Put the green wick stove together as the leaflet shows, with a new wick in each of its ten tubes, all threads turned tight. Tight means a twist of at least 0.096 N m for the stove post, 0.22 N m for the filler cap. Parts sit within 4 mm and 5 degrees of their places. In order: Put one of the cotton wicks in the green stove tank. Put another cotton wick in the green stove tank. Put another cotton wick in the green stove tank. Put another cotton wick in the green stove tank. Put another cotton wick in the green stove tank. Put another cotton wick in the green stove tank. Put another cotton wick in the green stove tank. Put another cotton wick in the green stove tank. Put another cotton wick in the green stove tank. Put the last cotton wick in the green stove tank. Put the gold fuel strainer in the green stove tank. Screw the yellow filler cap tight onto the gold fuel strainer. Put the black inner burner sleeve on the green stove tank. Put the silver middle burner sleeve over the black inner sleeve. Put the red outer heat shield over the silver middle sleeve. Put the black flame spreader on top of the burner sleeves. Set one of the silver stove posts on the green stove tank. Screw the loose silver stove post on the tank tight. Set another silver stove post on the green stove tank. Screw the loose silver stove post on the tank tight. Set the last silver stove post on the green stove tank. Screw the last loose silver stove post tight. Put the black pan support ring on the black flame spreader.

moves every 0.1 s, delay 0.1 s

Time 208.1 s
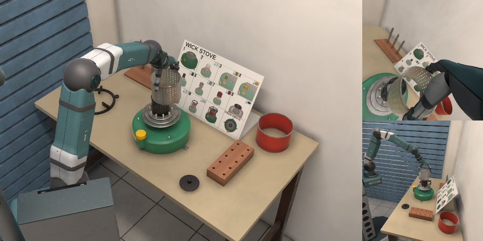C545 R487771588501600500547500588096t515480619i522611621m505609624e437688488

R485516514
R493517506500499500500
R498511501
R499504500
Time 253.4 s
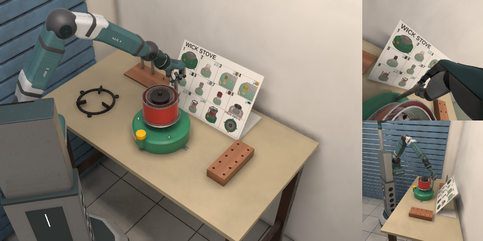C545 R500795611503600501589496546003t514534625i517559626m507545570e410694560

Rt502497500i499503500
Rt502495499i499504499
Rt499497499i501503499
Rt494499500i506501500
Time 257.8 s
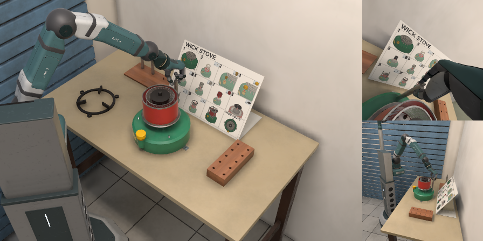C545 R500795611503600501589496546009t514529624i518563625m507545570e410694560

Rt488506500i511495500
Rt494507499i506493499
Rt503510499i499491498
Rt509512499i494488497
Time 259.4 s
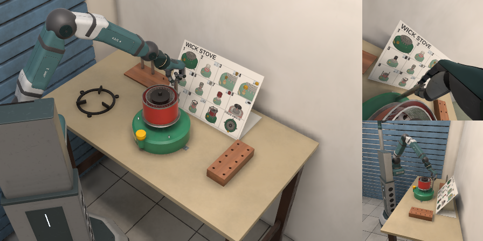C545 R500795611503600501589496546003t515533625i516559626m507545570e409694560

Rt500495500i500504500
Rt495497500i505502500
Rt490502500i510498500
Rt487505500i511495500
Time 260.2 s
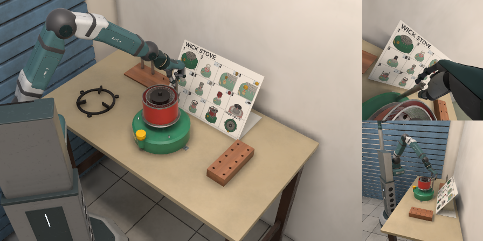C545 R500795611503600501589496546000t505538624i526554625m507545570e409694560

Rt511507499i496491497
Ri496492497
Rt511508498
Ri496491496
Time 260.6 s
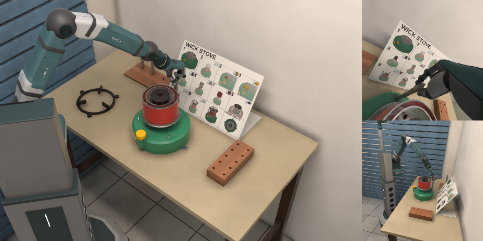C545 R500795611503600501589496546000t507536624i524555625m507545570e409694560

Rt511510497i496490496
Rt511511496i496489495
Ri496489495
hold
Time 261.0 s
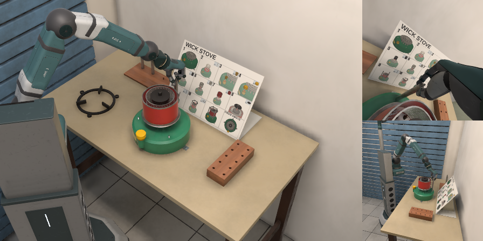C545 R500795611503600501589496546001t511534624i520557626m507545570e409694560

Rt509513496
Rt504499500i498501500
Rt503496500i498504500
Rt502495500i498504500
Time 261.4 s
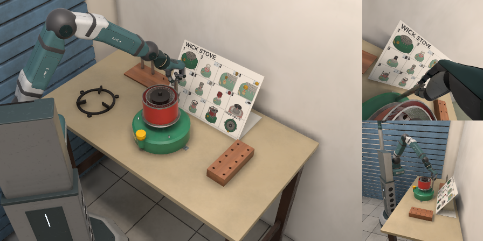C545 R500795611503600501589496546005t516532625i516561626m507545570e410694560

Rt497497500i502503500
Rt492500500i508500500
Rt488504500i512496500
Rt489506500i511494500
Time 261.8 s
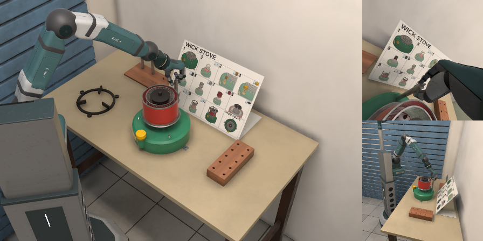C545 R500795611503600501589496546008t509530625i523562626m507545570e410694560

Rt495507499i504493499
Rt504510499i497490498
Rt510513498i494487496
Rt512508499i495490497
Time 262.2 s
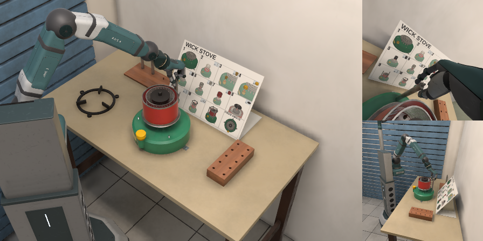C545 R500795611503600501589496546000t506538624i526554625m507545570e409694560

Ri496492497
Ri496492496
Rt510509497i496491496
R500501500t510510496i495490495
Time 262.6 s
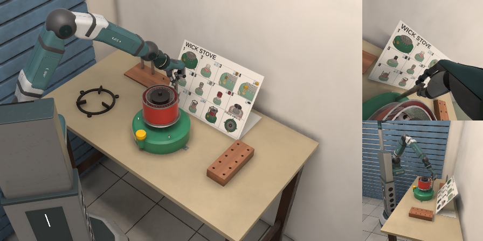C545 R500795611503600501589496546000t508536625i524556626m507545570e409694560

Rt510511496
Rt510512496
Rt509513496i498488496
hold
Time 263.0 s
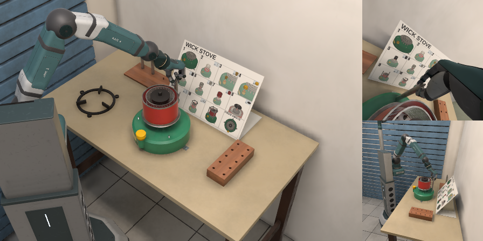C545 R500795611503600501589496546002t512534625i519558626m507545570e410694560

Rt504499500i497500500
Rt503497500i498502500
Rt503495499i499504499
Rt500497499i501503499
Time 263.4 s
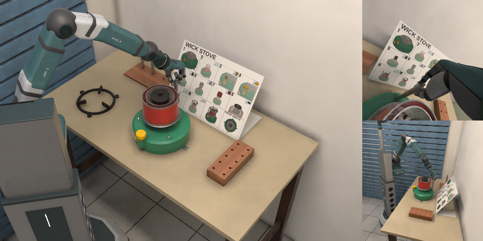C545 R500795611503600501589496546006t516532625i515561626m507545570e410694560

Rt494498500i506501500
Rt488502500i510498500
Rt487505500i511495500
Rt493507500i507494500
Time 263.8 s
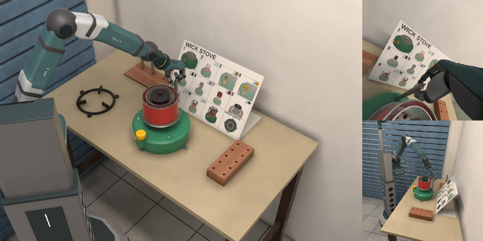C545 R500795611503600501589496546008t508530624i523561626m507545570e410694560

Rt501509500i500492499
Rt508512499i495488497
Rt510513498i494487496
Rt511508498i496491497
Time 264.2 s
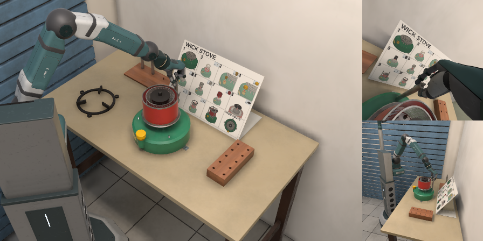C545 R500795611503600501589496546000t506538625i525554625m507545570e410694560

Ri496492497
Ri496491496
Rt511509497i496491496
Rt511511496i496490495
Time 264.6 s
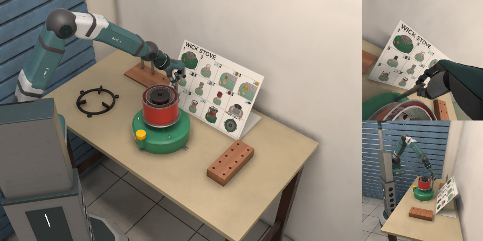C545 R500795611503600501589496546000t509535625i523556626m507545570e410694560

Ri496489495
Ri496488495
Rt508513495
hold
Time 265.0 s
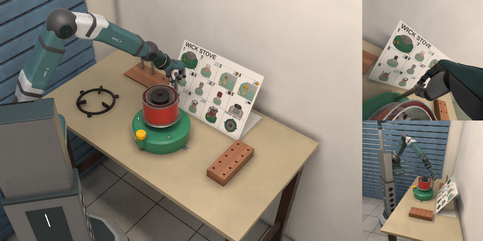C545 R500795611503600501589496546003t513533625i517558626m507545570e410694560

Rt503499500i500502500
Rt502496500i499505500
Rt501496500
Rt496497500i503502500
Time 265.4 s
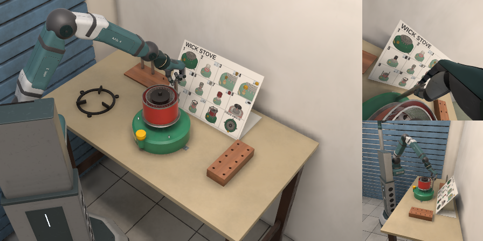C545 R500795611503600501589496546007t516531624i515562626m507545570e410694560

Rt491501500i509499500
Rt487504500i512496500
Rt490507500i509494500
Rt497508499i503493499
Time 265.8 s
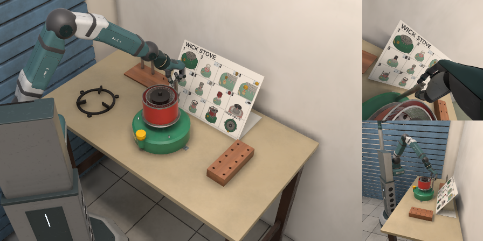C545 R500795611503600501589496546006t506531625i525560626m507545570e410694560

Rt506511498i497489497
Rt510512498i494487496
Rt511507499i495491497
hold
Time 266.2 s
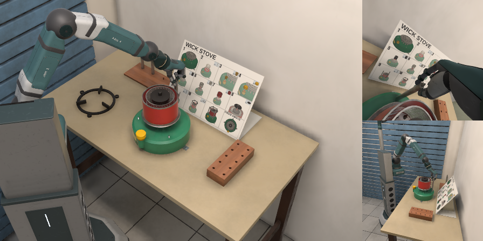C545 R500795611503600501589496546000t506538624i525554625m507545570e410694560

Rt510508498i496491496
Rt510509497i496491496
Rt511510497
Rt510511496i496489495
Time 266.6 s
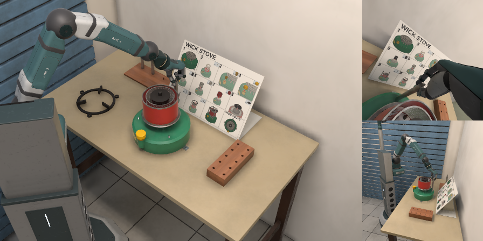C545 R500795611503600501589496546001t509535624i522557626m507545570e410694560

Rt510512496
Ri497488495
Rt508514496
Rt504499500i498500500
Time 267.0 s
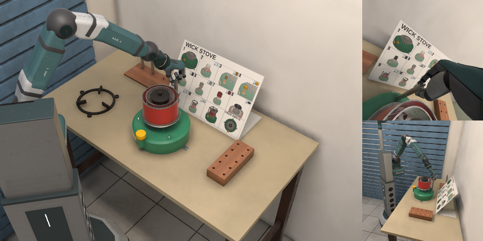C545 R500795611503600501589496546003t513534625i516558626m507545570e410694560

Rt503497499i499503500
Rt502495500i499504500
Rt499497499i502503499
Rt493499500i507501500
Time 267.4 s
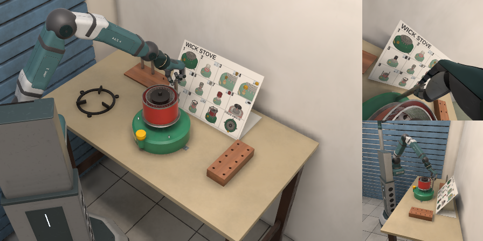C545 R500795611503600501589496546008t516530624i515562626m507545570e410694560

Rt488503500i511497500
Rt488506500i511495500
Rt494507500i506493500
Rt502510499i499491498
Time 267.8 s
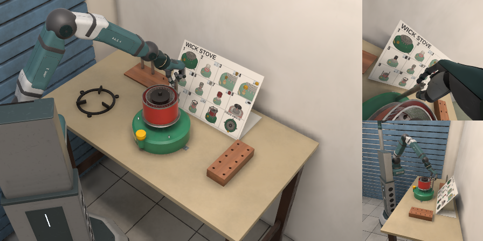C545 R500795611503600501589496546002t504534624i528558626m507545570e410694560

Rt508512498i494487496
Rt510512498i494487496
Rt511507499i496492497
Ri496492497
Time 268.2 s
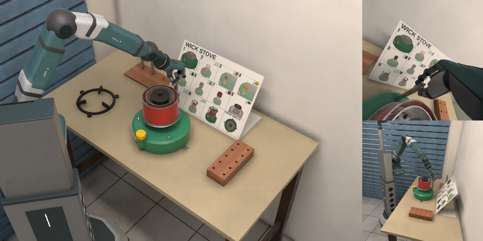C545 R500795611503600501589496546000t506538624i525554626m507545570e410694560

Rt511508498i495492496
Rt511509497
Rt511511496i496490495
Ri497489495
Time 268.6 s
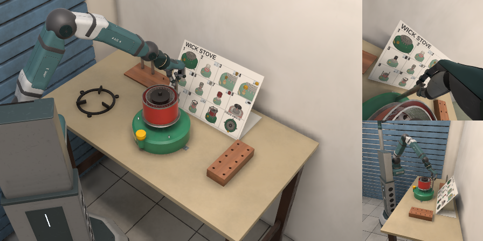C545 R500795611503600501589496546001t509535625i521557626m507545570e410694560

Rt509513495i497488495
Rt509513495
Ri500487496
Rt503498500i499502500
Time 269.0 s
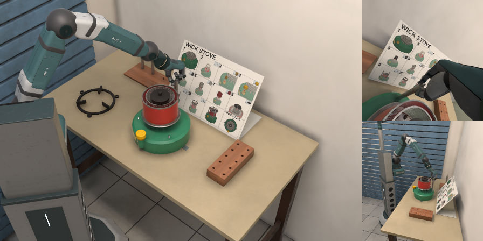C545 R500796611503600501589496546003t514533624i516559626m507545570e410694560

Rt502495500i499504500
Rt500495500i500504500
Rt495498500i505502500
Rt489502500i509499500
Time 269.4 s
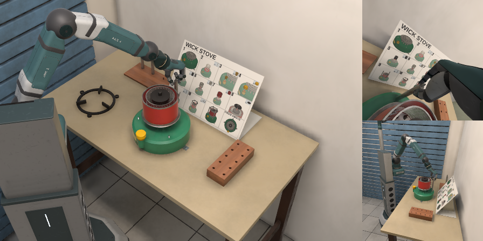C545 R500795611503600501589496546009t516529624i516562626m507545570e410694560

Rt487505500i511495500
Rt491507500i508494500
Rt499508500i502492499
Rt507511499i496489497
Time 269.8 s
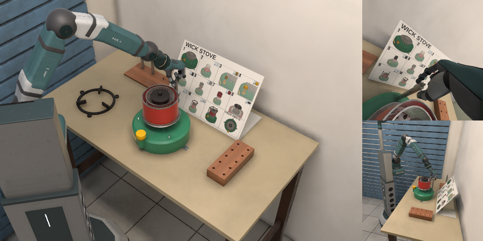C545 R500795611503600501589496546002t503534625i527558626m507545570e410694560

Rt510513498i494487496
Rt511508499i496491497
Ri496492497
Rt511508497
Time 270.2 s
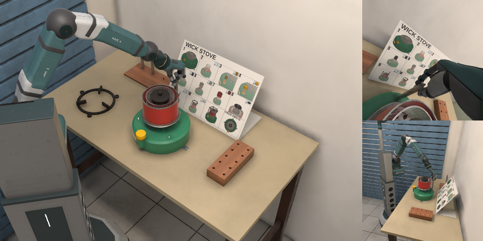C545 R500795611503600501589496546000t507537625i525555626m507545570e410694560

Rt511509497i496491496
Rt511510496i496490495
Ri496489495
Rt510512495i496489495
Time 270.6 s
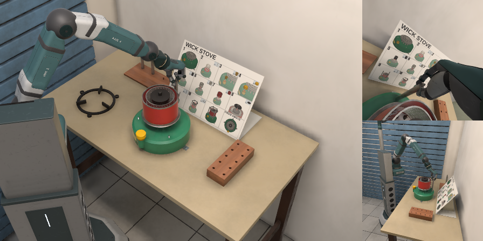C545 R500795611503600501589496546001t510535625i521557626m507545570e410694560

hold
Rt508514495
Rt504499500i499501500
Rt503496500i499504500
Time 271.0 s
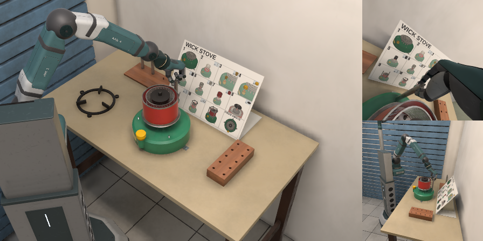C545 R500796611503600501589496546003t514533624i516559626m507545570e410694560

Rt502495500i499504500
Rt497497500i502503500
Rt491500500i507500500
Rt488504500i511496500
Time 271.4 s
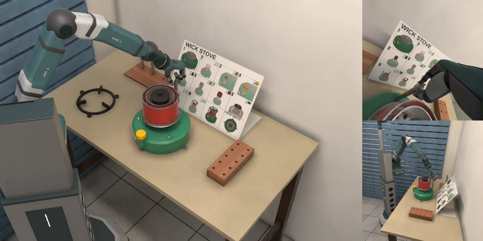C545 R500795611503600501589496546009t515529624i517563626m507545570e410694560

Rt489506500i511494500
Rt496508500i505493499
Rt504510499i498490498
Rt509513498i493487496
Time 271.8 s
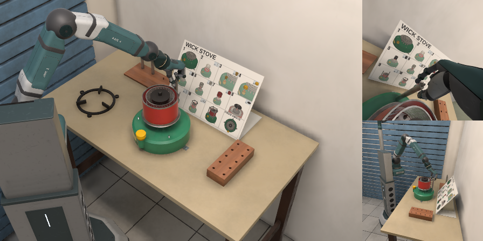C545 R500795611503600501589496546000t504536624i528556625m507545570e410694560

Rt511508499i494490497
Ri496492497
Rt511508498i497492497
Ri496491496
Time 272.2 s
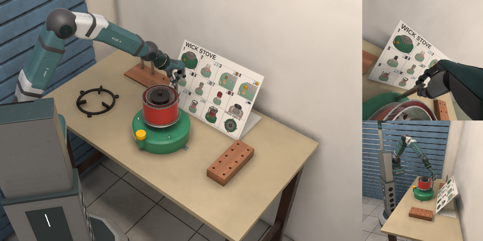C545 R500795611503600501589496546000t507536625i524555626m507545570e410694560

Rt511510496
Ri496489495
Rt510512495i497489495
Ri497488495
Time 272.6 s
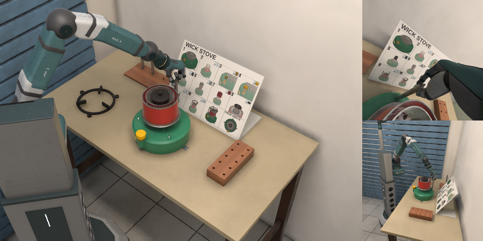C545 R500795611503600501589496546002t512534625i519558626m507545570e410694560

Rt508514495
Rt503500500i498500500
Rt503498500i500503500
Rt502496500i500504500
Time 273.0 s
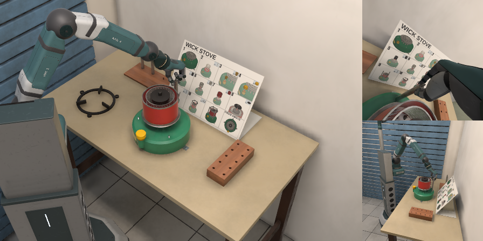C545 R500795611503600501589496546004t515533624i515560626m507545570e410694560

Rt499496500i501503500
Rt493498500i505501500
Rt489502500i510498500
Rt488506500i512495500
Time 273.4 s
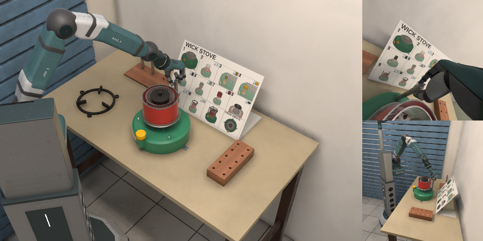C545 R500795611503600501589496546009t511529625i521562626m507545570e410694560

Rt493507499i507494499
Rt500509499i500491498
Rt508512498i495488496
Rt510512498i494487496
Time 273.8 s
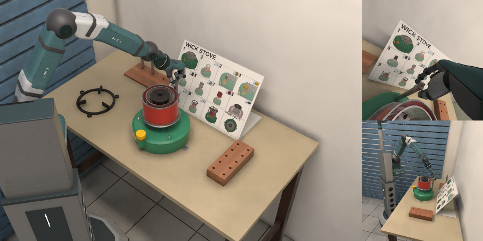C545 R500795611503600501589496546000t505537624i527555625m507545570e410694560

Rt511507499i496491497
Ri496492497
Rt511508498i496492496
R500501500i495491496
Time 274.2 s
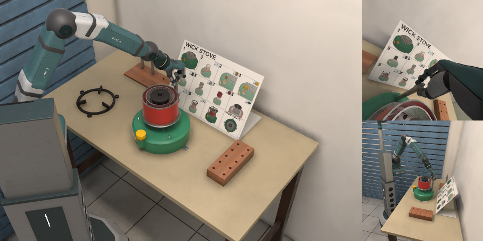C545 R500795611503600501589496546000t507536625i524555626m507545570e410694560

Rt510510497
Rt510511496i496489496
Rt510512495
Rt510513495i498488495
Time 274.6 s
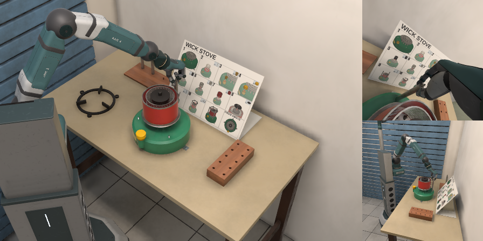C545 R500795611503600501589496546002t511534625i519557626m507545570e410694560

hold
Rt504499500i498502500
Rt503496500i499505500
Rt501496500
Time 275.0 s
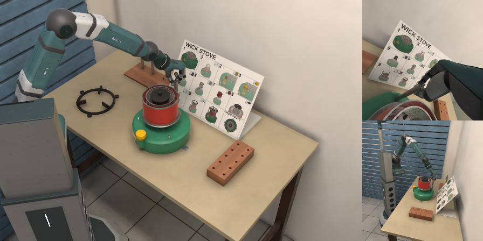C545 R500796611503600501589496546005t516532624i516561626m507545570e410694560

Rt496497500i503502500
Rt490501500i508499500
Rt487504500i511496500
Rt490506500i509494500
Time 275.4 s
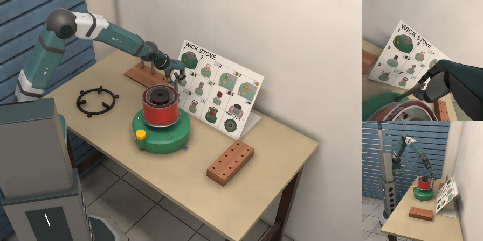C545 R500796611503600501589496546008t510530624i521562626m507545570e410694560

Rt497508500i503493499
Rt505511499i497489498
Rt510513498i494487496
Rt511508499i495491497
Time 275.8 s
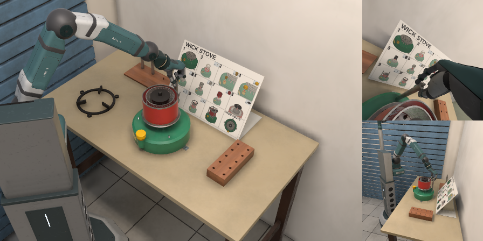C545 R500796611503600501589496546000t505538624i526554626m507545570e410694560

hold
Rt511508498
Rt511509497i497491496
Rt511510496i496490495
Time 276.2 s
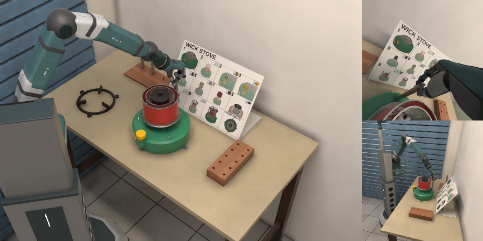C545 R500796611503600501589496546000t508536625i523556626m507545570e410694560

Rt511511496i496489495
Ri496489495
Rt510513495
hold
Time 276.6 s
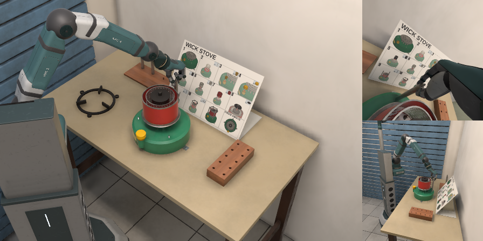C545 R500796611503600501589496546002t513534625i517558626m507545570e410694560

Rt504500500i499500500
Rt503497500i499503500
Rt502496500i499504500
Rt498497499i501503499
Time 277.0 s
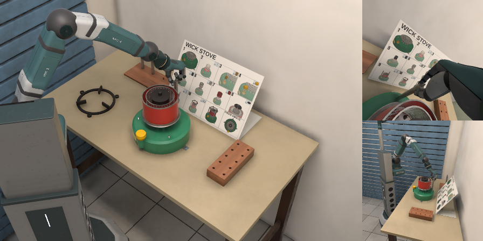C545 R500796611503600501589496546006t516532625i516561626m507545570e410694560

Rt492499500i506501500
Rt488503500i511497500
Rt488505500i511495500
Rt494507500i506493500
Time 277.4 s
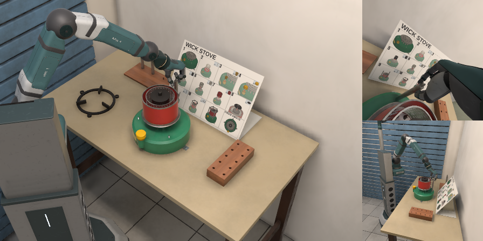C545 R500796611503600501589496546007t507531625i524561626m507545570e410694560

Rt502510499i499491498
Rt509512498i495487496
Rt510512498i494488496
Rt511507499i496492497
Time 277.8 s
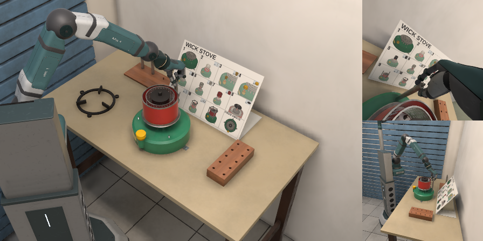C545 R500796611503600501589496546000t506538624i526554625m507545570e410694560

Ri496492497
Rt511508497i496491496
Rt511509497i495491496
Rt511510496
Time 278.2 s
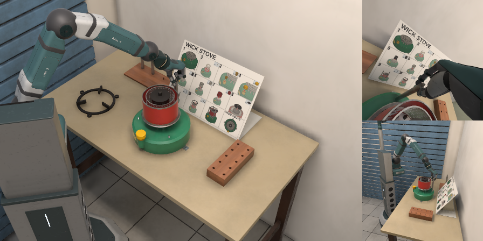C545 R500796611503600501589496546000t508536624i523556626m507545570e410694560

Rt511512496i496489495
Ri497488495
hold
hold
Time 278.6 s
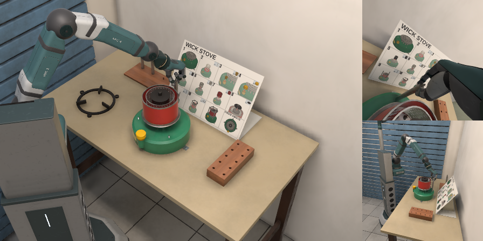C545 R500796611503600501589496546003t513533625i517558626m507545570e410694560

Rt503498499i499502500
Rt503495499i500505500
Rt501496500
Rt495498500i505502500
